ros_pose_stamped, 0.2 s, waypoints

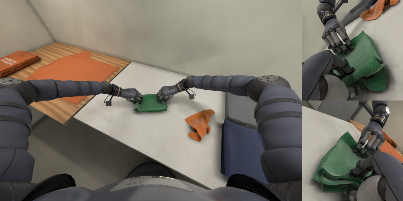R 549 -74 22, -4 35 -94, -10 93 35, 11, tips 15 35 124, 21 60 125, 4 62 125, -13 59 121, -28 60 109. L 537 91 21, 4 -35 -94, -10 93 -35, 6, tips 16 -42 122, 21 -62 125, 4 -64 124, -12 -61 122, -28 -62 109. Base. Head 0 52. Camera 125 0 567, 62 0 -78, 0 -100 0
right_pose: {position: {x: 0.5495, y: -0.0738, z: 0.0224}, orientation: {x: 0.054, y: -0.982, z: -0.178, w: 0.012}}
right_gripper: {position: 0.0111}
right_thumb: {thumb_x: 0.0153, thumb_y: 0.0349, thumb_z: 0.1237}
right_index: {index_x: 0.0210, index_y: 0.0600, index_z: 0.1252}
right_middle: {middle_x: 0.0041, middle_y: 0.0620, middle_z: 0.1245}
right_ring: {ring_x: -0.0128, ring_y: 0.0586, ring_z: 0.1215}
right_little: {little_x: -0.0281, little_y: 0.0597, little_z: 0.1095}
left_pose: {position: {x: 0.5375, y: 0.0915, z: 0.0210}, orientation: {x: -0.054, y: 0.983, z: -0.178, w: 0.012}}
left_gripper: {position: 0.0057}
left_thumb: {thumb_x: 0.0158, thumb_y: -0.0421, thumb_z: 0.1217}
left_index: {index_x: 0.0212, index_y: -0.0616, index_z: 0.1246}
left_middle: {middle_x: 0.0043, middle_y: -0.0639, middle_z: 0.1244}
left_ring: {ring_x: -0.0123, ring_y: -0.0608, ring_z: 0.1217}
left_little: {little_x: -0.0281, little_y: -0.0622, little_z: 0.1094}
base: {forward: 0.0000, left: 0.0000, turn_left: 0.000}
head: {pan: 0.000, tilt: 0.901}

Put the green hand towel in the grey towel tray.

right_pose: {position: {x: 0.5495, y: -0.0722, z: 0.0216}, orientation: {x: 0.054, y: -0.982, z: -0.179, w: 0.013}}
right_gripper: {position: 0.0003}
right_thumb: {thumb_x: 0.0193, thumb_y: 0.0689, thumb_z: 0.1067}
right_index: {index_x: 0.0200, index_y: 0.0410, index_z: 0.1172}
right_middle: {middle_x: 0.0041, middle_y: 0.0540, middle_z: 0.1205}
right_ring: {ring_x: -0.0128, ring_y: 0.0572, ring_z: 0.1212}
right_little: {little_x: -0.0270, little_y: 0.0583, little_z: 0.1095}
left_pose: {position: {x: 0.5376, y: 0.0906, z: 0.0199}, orientation: {x: -0.054, y: 0.982, z: -0.180, w: 0.010}}
left_gripper: {position: 0.0000}
left_thumb: {thumb_x: 0.0195, thumb_y: -0.0676, thumb_z: 0.1080}
left_index: {index_x: 0.0201, index_y: -0.0449, index_z: 0.1189}
left_middle: {middle_x: 0.0043, middle_y: -0.0558, middle_z: 0.1216}
left_ring: {ring_x: -0.0122, ring_y: -0.0592, ring_z: 0.1214}
left_little: {little_x: -0.0271, little_y: -0.0612, little_z: 0.1094}
